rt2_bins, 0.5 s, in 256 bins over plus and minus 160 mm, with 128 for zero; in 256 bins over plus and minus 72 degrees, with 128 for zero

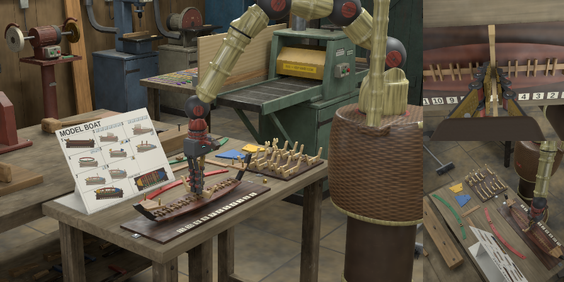R 459 474 64, 0 -2 -100, 1 -100 2, 7. Camera -837 1945 828, 62 -73 -29, -77 -64 0

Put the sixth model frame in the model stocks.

0 129 128 121 128 128 128 255
